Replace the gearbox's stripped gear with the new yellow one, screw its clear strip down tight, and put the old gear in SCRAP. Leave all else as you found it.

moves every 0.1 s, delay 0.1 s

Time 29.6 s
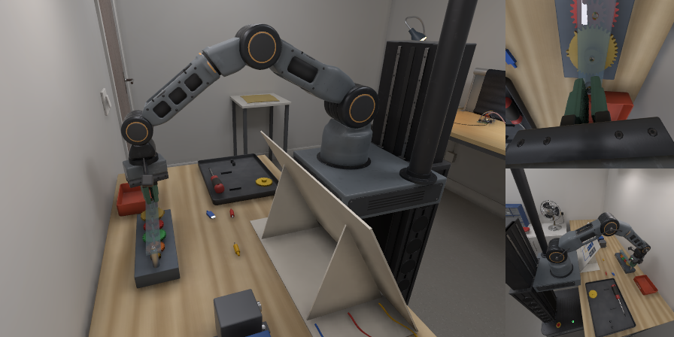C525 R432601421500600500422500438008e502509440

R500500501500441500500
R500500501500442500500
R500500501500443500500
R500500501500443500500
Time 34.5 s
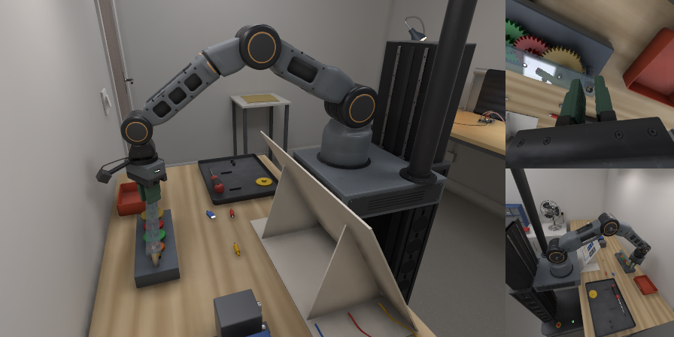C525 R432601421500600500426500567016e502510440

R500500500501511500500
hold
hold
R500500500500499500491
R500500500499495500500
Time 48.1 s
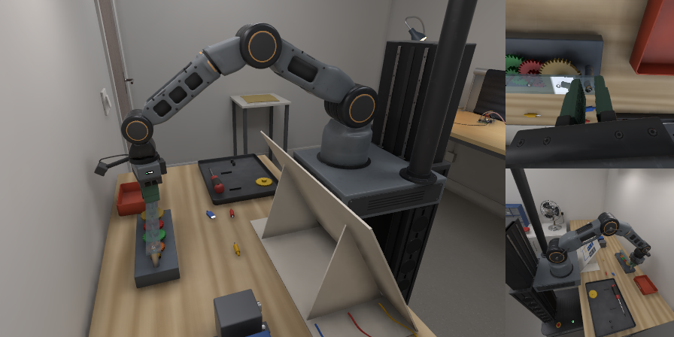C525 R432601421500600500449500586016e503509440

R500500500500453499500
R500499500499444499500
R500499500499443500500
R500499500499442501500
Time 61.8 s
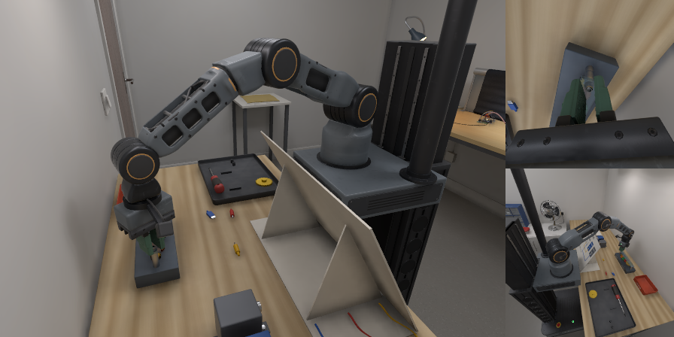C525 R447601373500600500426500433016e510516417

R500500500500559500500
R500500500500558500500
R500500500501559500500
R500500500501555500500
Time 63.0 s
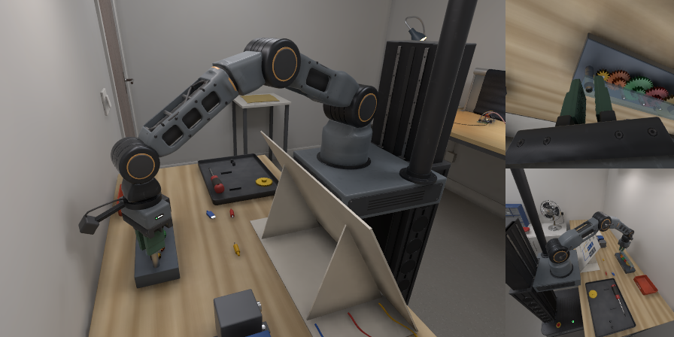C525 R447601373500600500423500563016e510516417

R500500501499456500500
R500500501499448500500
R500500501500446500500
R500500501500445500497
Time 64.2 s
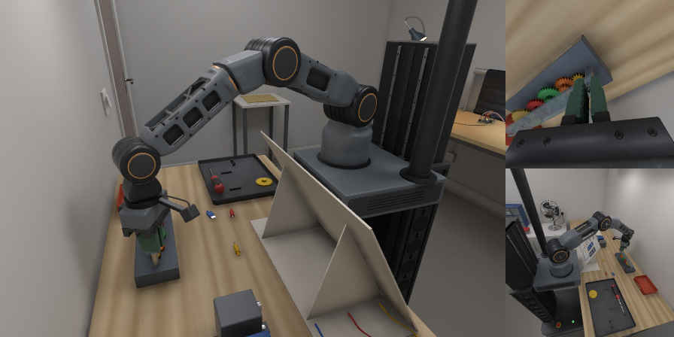C525 R448601373500600499507499400008e510516417

R499500500500446500500
R499500500500446500500
R499500500500446500500
R499500500500445500500
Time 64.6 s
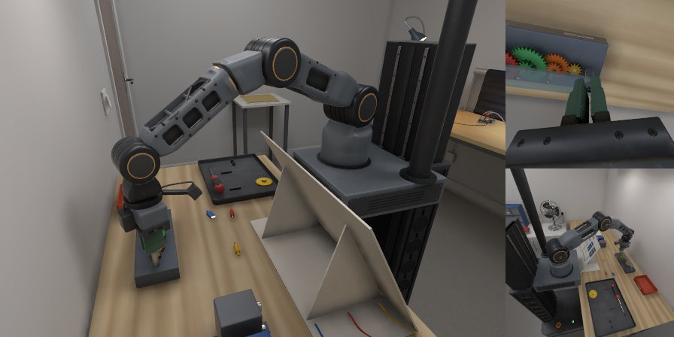C525 R447601373500600500571500429008e510516417

R499500500499446500500
R499500500499445500500
R499500500500446500500
R499500500500446500500
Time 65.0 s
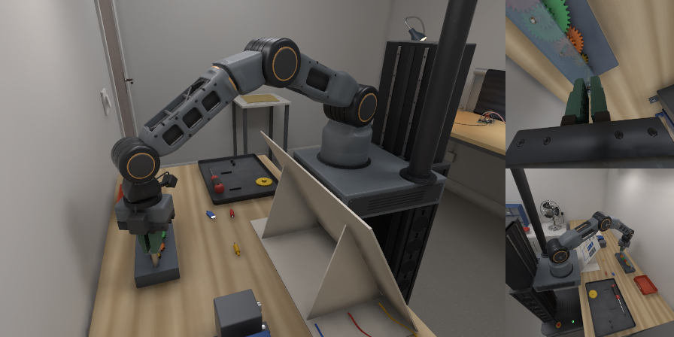C525 R447601373500600500599500515008e510516417

R499500500499447500500
R499500500499445500500
R500500500499445500500
R500500500500446500500
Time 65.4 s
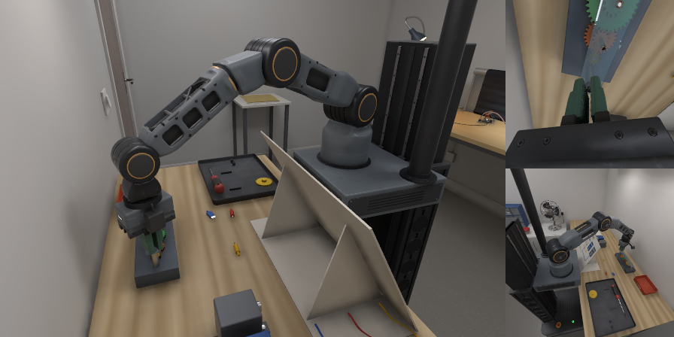C525 R447601373500600500564500577008e510516417

R500500501500450500500
R500500501500469500500
R500500501500490500500
hold
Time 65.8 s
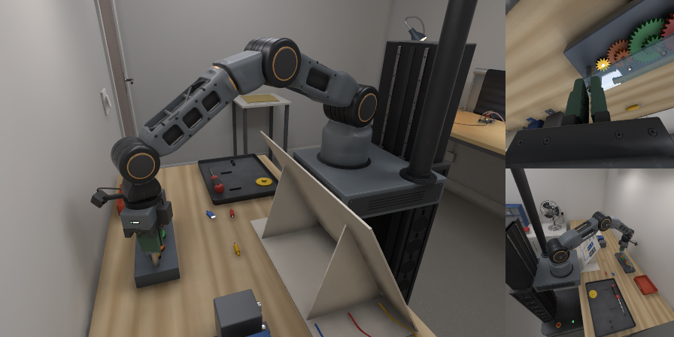C525 R447601373500600500502500600008e510516417

R500500501500500500500
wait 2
R500500500500501500509
R500500500500506500500
R500500501500526500500
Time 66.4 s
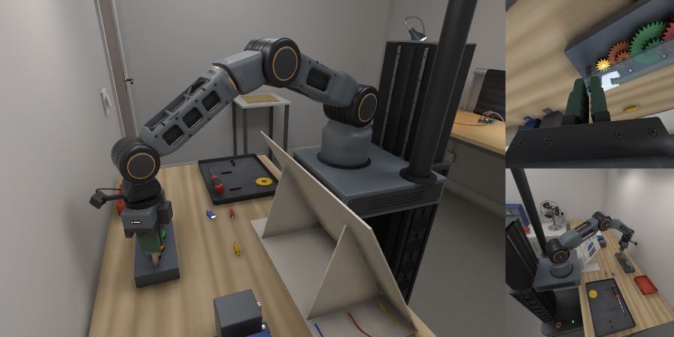C525 R447601373500600500502500600008e510516417

R500500501500547500500
R500500500500557500500
R500500499501559500500
R500500500501559500500
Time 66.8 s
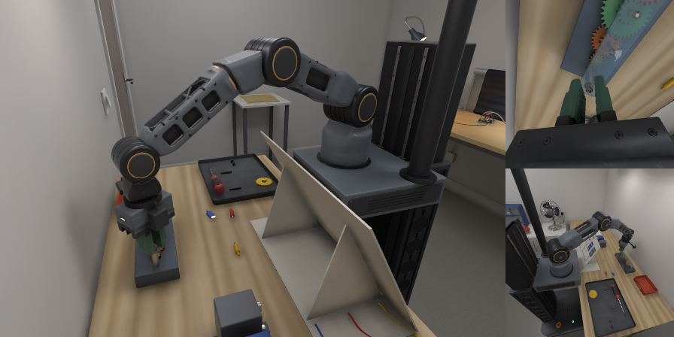C525 R447601373500600500566500575017e510516417

R500500500501558500500
R500499500500559500500
R500500500500559501500
R500500500501558500500
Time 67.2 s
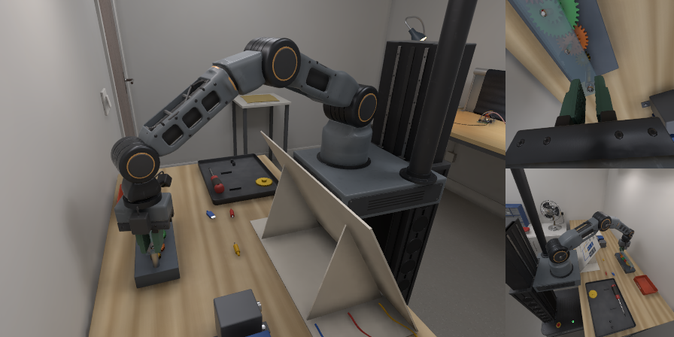C525 R447601373500600500600500495017e510516417

R500500500501558500500
R500500500500559500500
R500500500500559500500
R500499500500558500500
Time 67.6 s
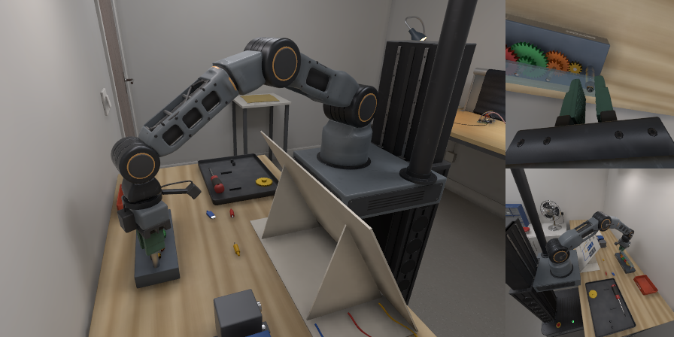C525 R447601373500600500550500413017e510516417

R500500500501559500500
R500500500501559500500
R500500500500558500500
R500500500500559501500
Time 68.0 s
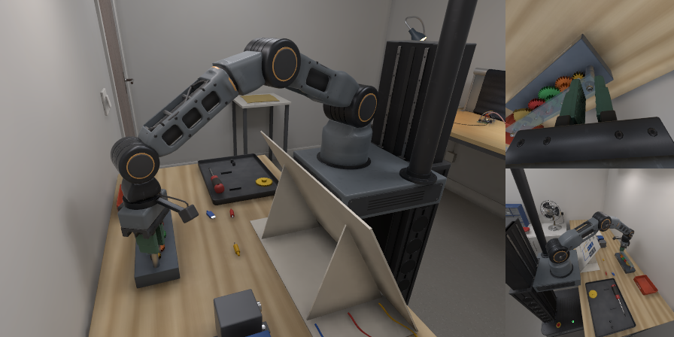C525 R447601373500600500473500404017e510516417

R500500501501559501500
R500500500500559500500
R500500500500558500500
R500500500500558500500
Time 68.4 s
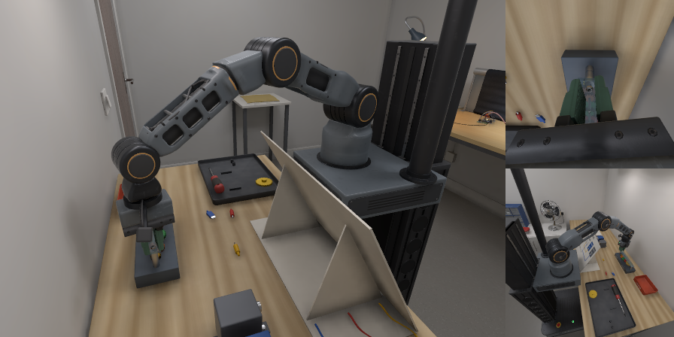C525 R447601373500600500408500461017e510516417

R500500500500558500500
R500500500501559500500
R500499500501555500500
R500500500500534500500
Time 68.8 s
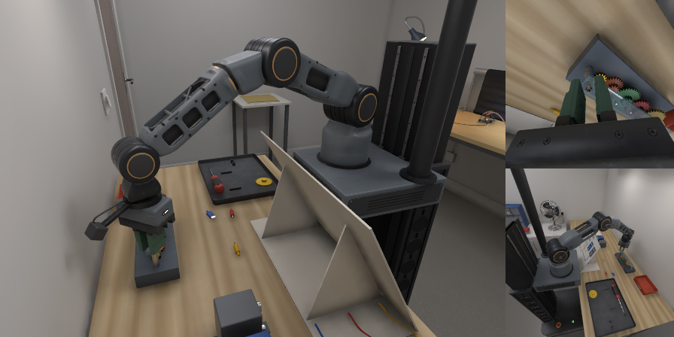C525 R447601373500600500411500546017e510516417

R500500500500512500500
hold
hold
R500500500500499501490
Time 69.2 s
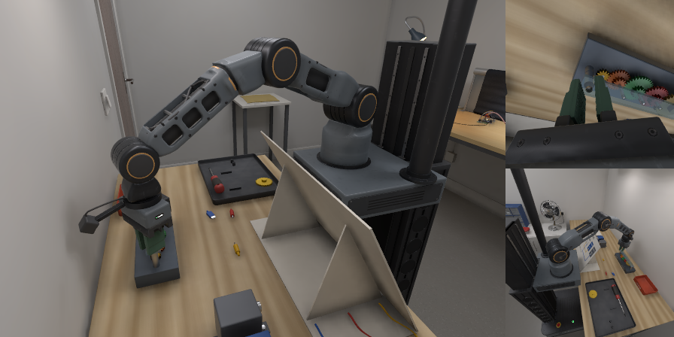C525 R447601373500600500423500563017e510516417

R500500500500495501500
R500499500500474500500
R500500500500452499500
R499500501499444500500
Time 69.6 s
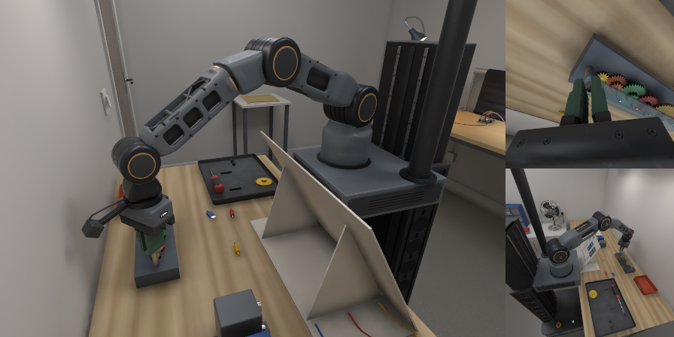C525 R447601373500600500404500529009e510516417

R499500501499442500500
R499500501500441500497
R500500501500442500500
R500500501500442500500
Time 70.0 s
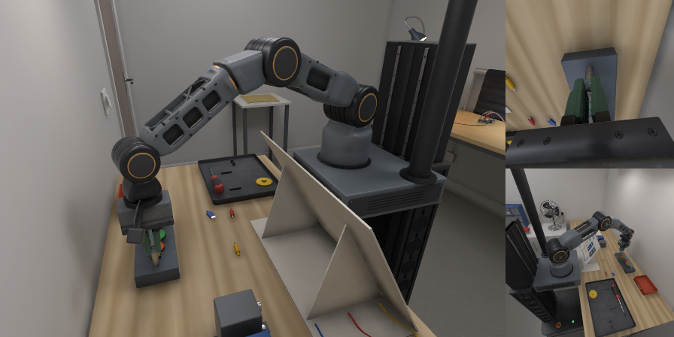C525 R447601373500600500412500453008e510516417

R499500500500442500500
R499500501500441500500
R499500501500440500500
R499500501500441500500
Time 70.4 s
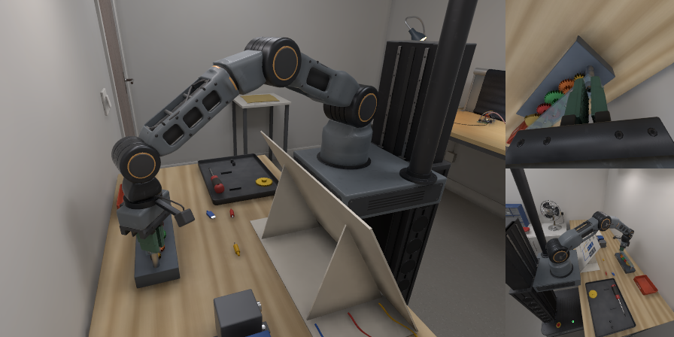C525 R447601373500600500492500400008e510516417

R499500501500441500500
R499500500500441500500
R499500500500441500500
R499500501500441500500
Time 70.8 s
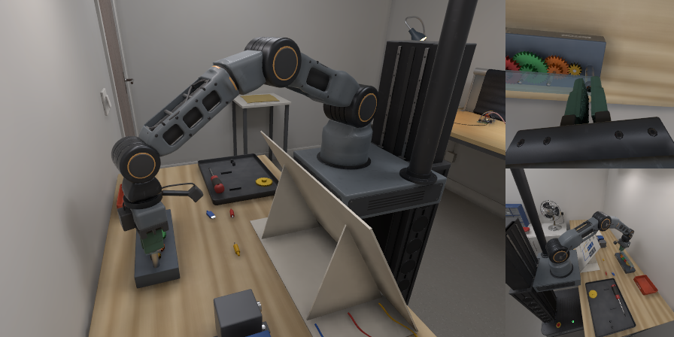C525 R447601373500600500565500424008e510516417

R499500501500441500500
R499500501500441500500
R499500501500442500500
R499501501500442500500
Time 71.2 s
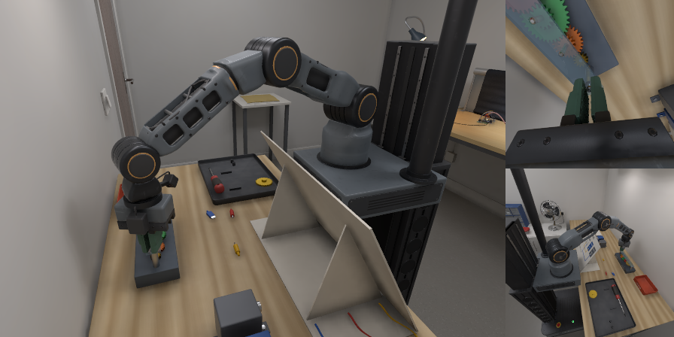C525 R447601373500600500599500514008e510516417

R499501501500441500500
R499501501500441500500
R499501501500442499500
R499501501500442500500
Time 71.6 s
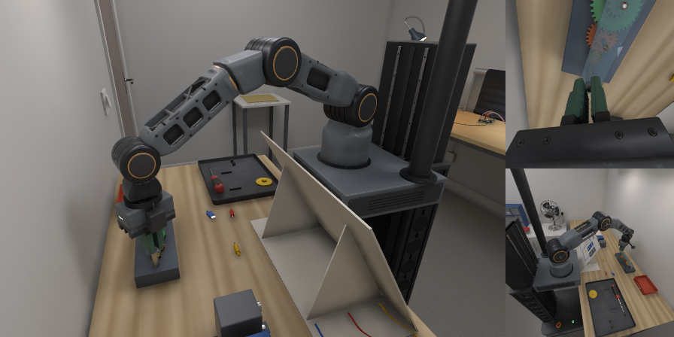C525 R447601373500600500560500580008e510516417

R499501501499445500500
R499501501500466500500
R499501501500488500500
hold
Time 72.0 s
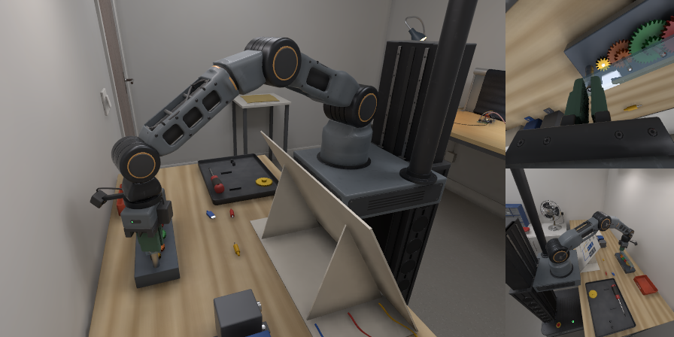C525 R447601373500600500500500600008e510516417

hold
R500500500500500500500
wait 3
R499500501500501500508
R499501501500506500500
R499501501501527500500
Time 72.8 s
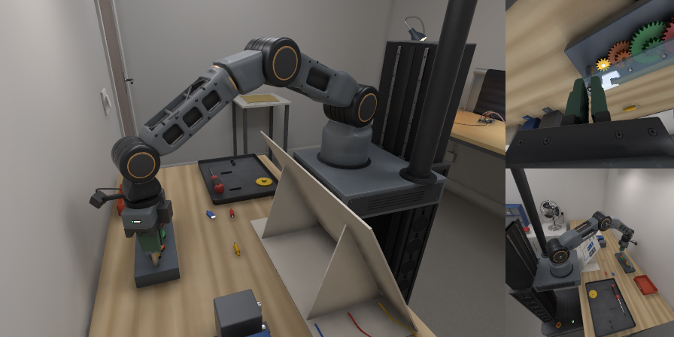C525 R447601373500600500500500600008e510516417

R499501501501548500500
R500501501501558501500
R500500500500559501500
R500499499500559500500
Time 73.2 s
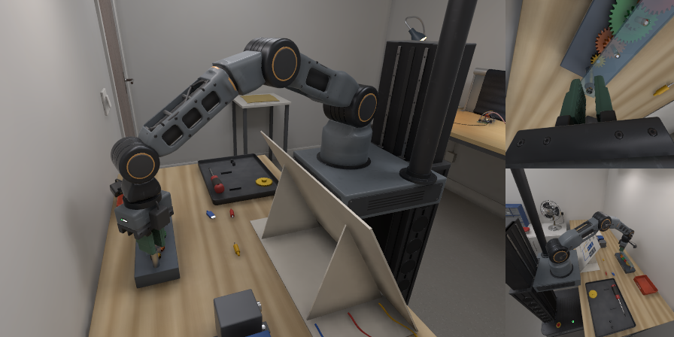C525 R447601373500600500566500575016e510516417

R500500500500559500500
R500500500501559500500
R500499500501558500500
R500500500500558500500
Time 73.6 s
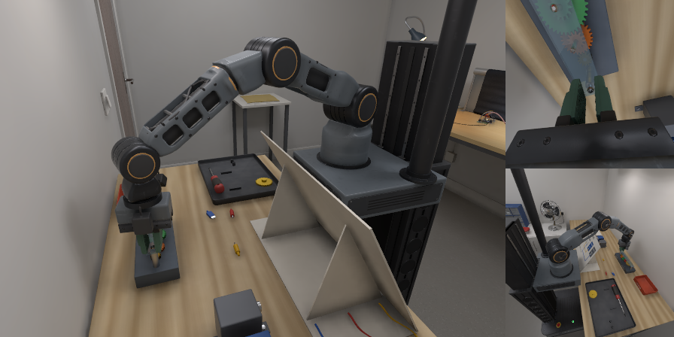C525 R447601373500600500600500506016e510516417

R500500500500559500500
R500500500500559500500
R500500500500558500500
R500500500501558500500
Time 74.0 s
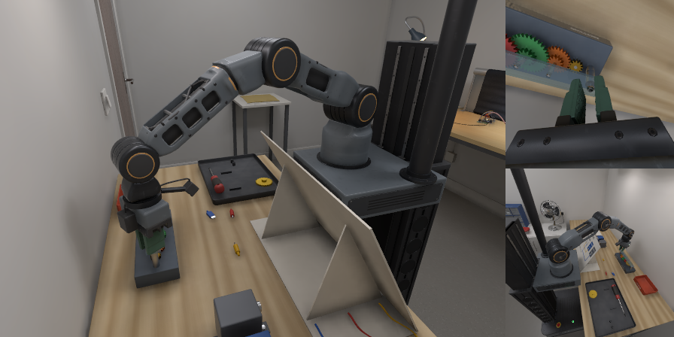C525 R447601373500600500558500419016e510516417

R500500500501558500500
R501500500500558500500
R500500501500559500500
R500499501500559500500
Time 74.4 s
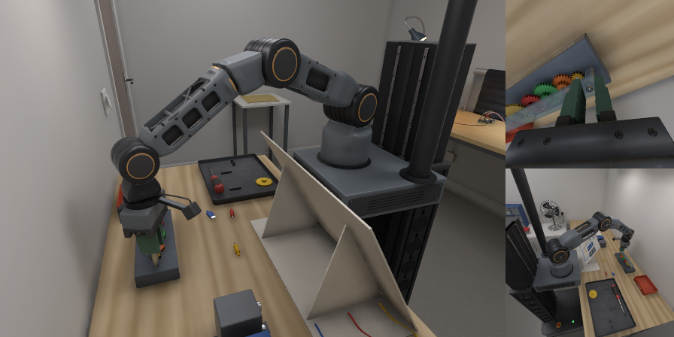C525 R447601373500600500473500404016e510516417

R500500500501559500500
R500500499501558500500
R500500500500559501500
R500500500500559501500
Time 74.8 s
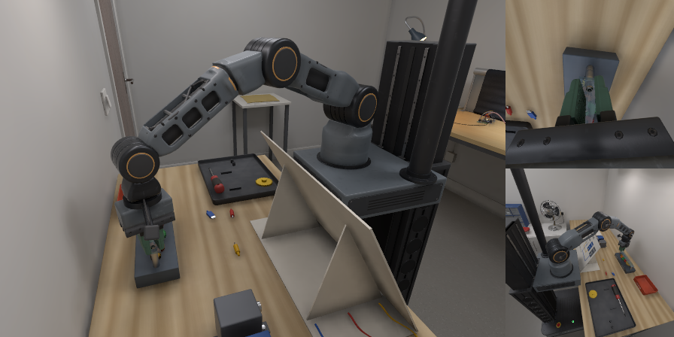C525 R447601373501600500413500451016e510516417

R500500500500559500500
R500500500501558500500
R500500500501554500500
R500500500500534500500
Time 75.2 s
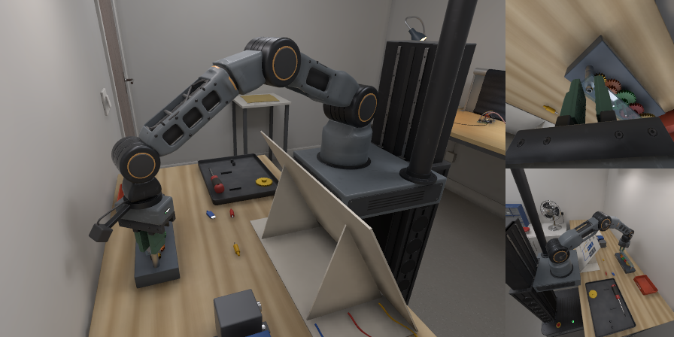C525 R447601373500600500411500546016e510516417

R500500500500512500500
hold
hold
R500500500500499500491
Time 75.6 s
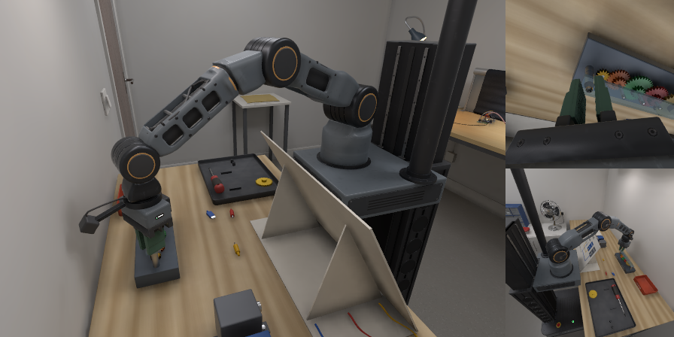C525 R447601373500600500423500563016e510516417

R500500500500495500500
R500500500500475500500
R500500500499453500500
R500500500499443500500
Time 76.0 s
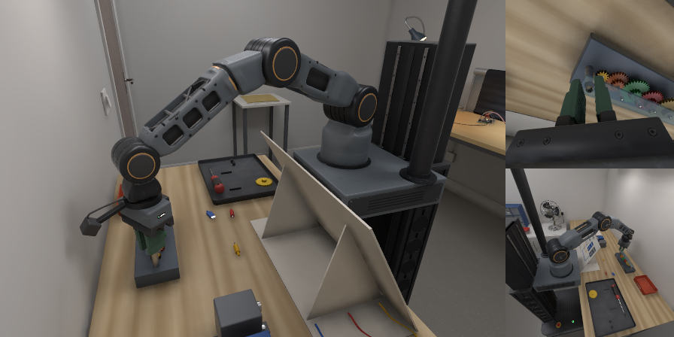C525 R447601373500600500413500549016e510516417

R499499501500442500500
R499499501500442500497
R499499501499441500500
R499499501499441500500
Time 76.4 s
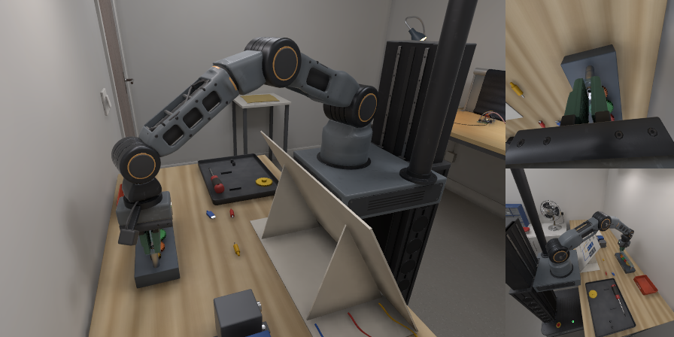C525 R447601373500600500407500464008e510516417

R499499501500441500500
R499499501500442500500
R499499500500441500500
R499499500500442500500
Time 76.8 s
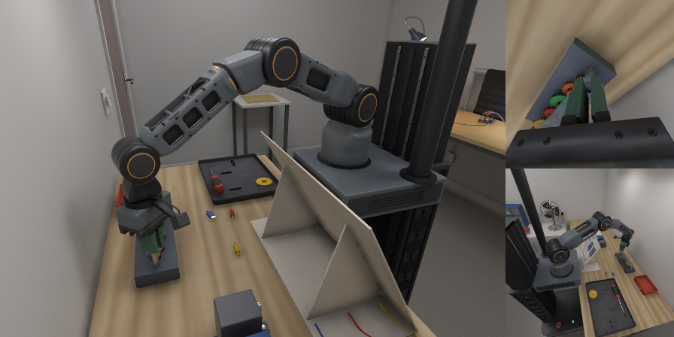C525 R447601373500600500470500405008e510516417

R499499500500442500500
R499499501499441500500
R499499501499441500500
R499499501500441500500
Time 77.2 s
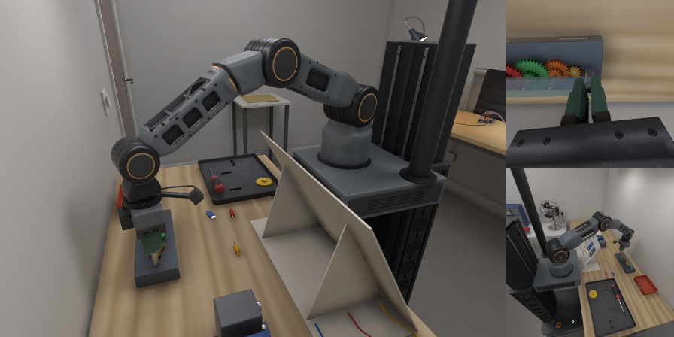C525 R447601373501600500564499424008e510516417

R499499501500441500500
R499499500500441500500
R499499500499441500500
R499499500499441500500
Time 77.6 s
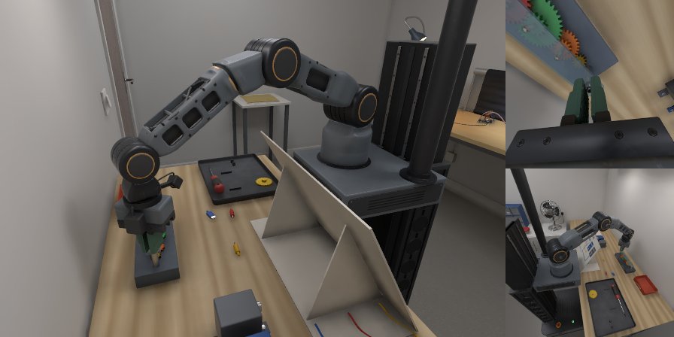C525 R447601373500600500600500492008e510516417

R499499501500441500500
R499499501500442501500
R499499501499441500500
R499499501499442500500
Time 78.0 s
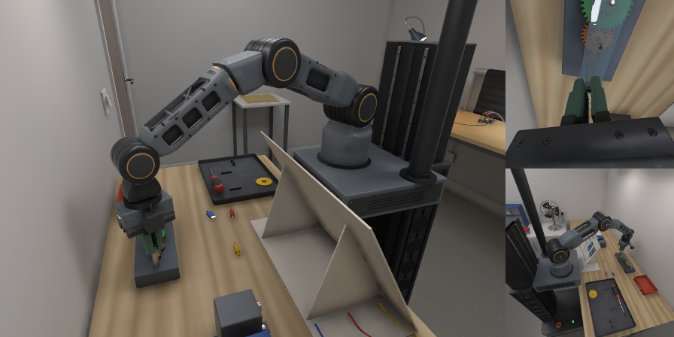C525 R447601373500600500560500580008e510516417

R500499501500446500500
R500499501500466500500
R500499501500488500500
hold
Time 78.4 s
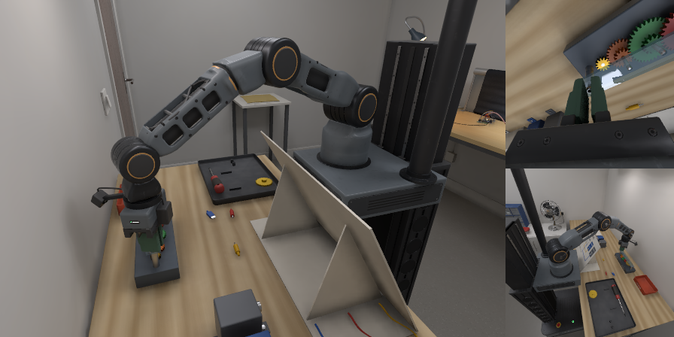C525 R447601373500600500502500600008e510516417

hold
R500499501500501500508
R500499501500505500500
R500499501500526500500
R500500500500548500500
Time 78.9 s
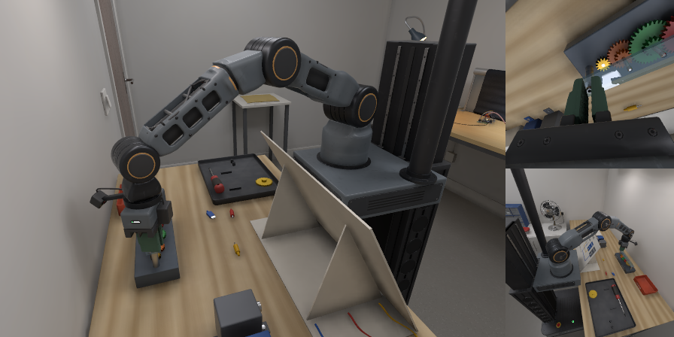C525 R447601373500600500509500600016e510515417

R500500499501557500500
R500500500501559500500
R500500500500559501500
R500500500500558500500
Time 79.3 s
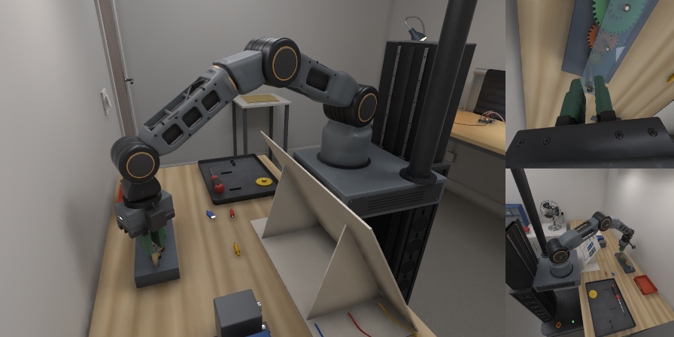C525 R447601373500600500574500567016e510516417

R500500500501559500500
R500500500501558500500
R500500500500559500500
R500500500500559500500
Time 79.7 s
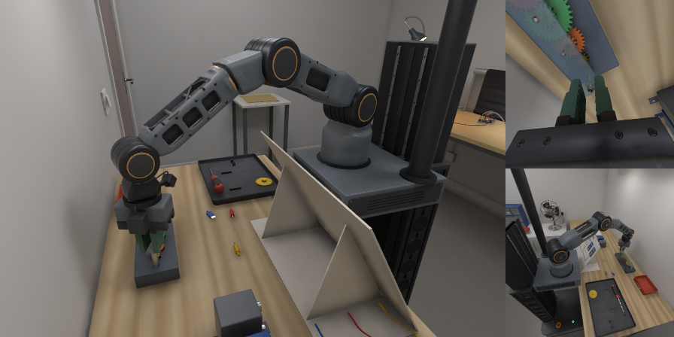C525 R447601373500600500596500473016e510516417

R500500500500558500500
R500500500501559500500
R500499500501558500500
R500500500500558500500
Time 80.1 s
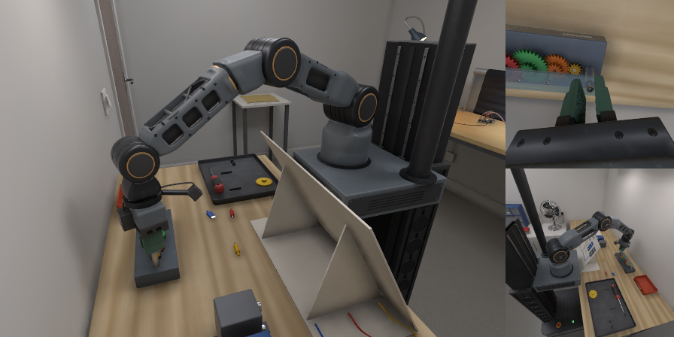C525 R447601373500600500548500413016e510516417

R500500500500558500500
R500500501500559500500
R500500500501559500500
R500500500501559500500
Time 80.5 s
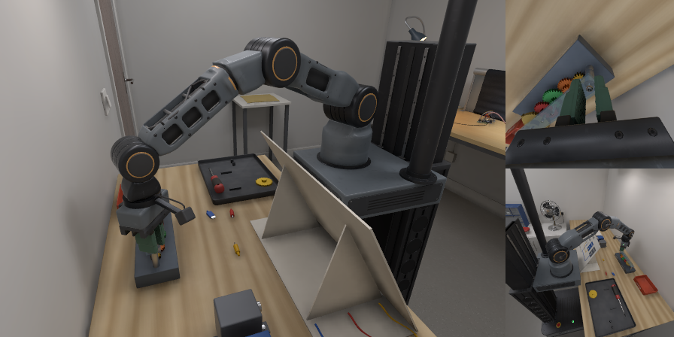C525 R447601373500600500463500407016e510516417

R500500500500558501500
R500500500500559501500
R500499500500558500500
R500500500500559500500
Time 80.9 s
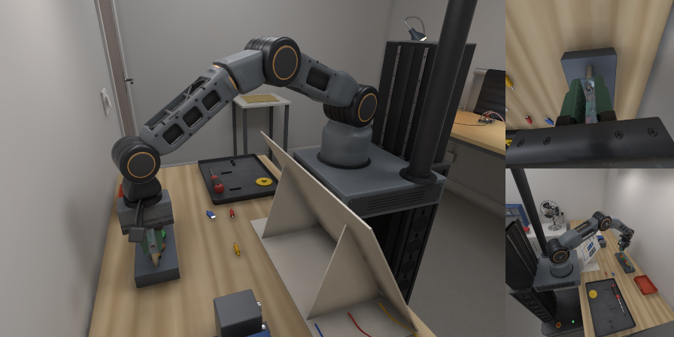C525 R447601373500600500402500482016e510515417

R500500500501559500500
R500500500501554500500
R500500500500533500500
R500500500500512500500
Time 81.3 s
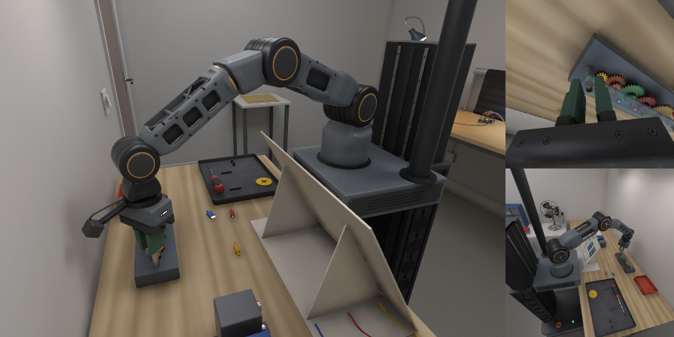C525 R447601373500600500420500560016e510516417

hold
R500500500
R500500500500499500490
hold
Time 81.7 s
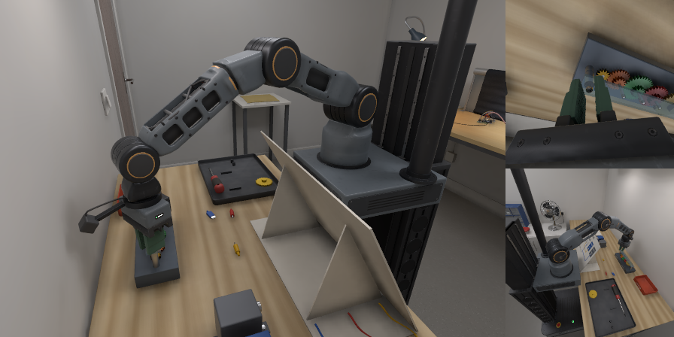C525 R447601373500600500423500563016e510516417

R500500500500495500500
R500500500500476500500
R500499500499456500500
R500499501499447500500
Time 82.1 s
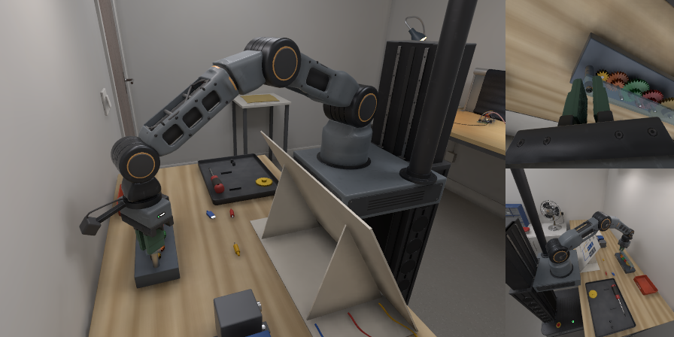C525 R447601373500600500409500542009e510516417

R500499501500447500500
R500499501500446500497
R499500501500445500500
R499500501500446500500
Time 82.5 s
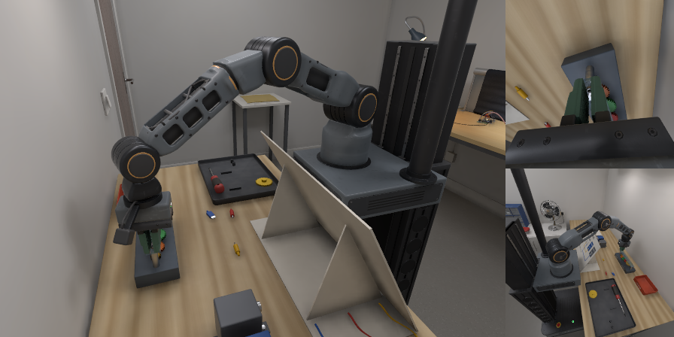C525 R447601373500600500404500471008e510515417

R499500501500446500500
R499500501499445500500
R499500501499446500500
R499500501500446500500
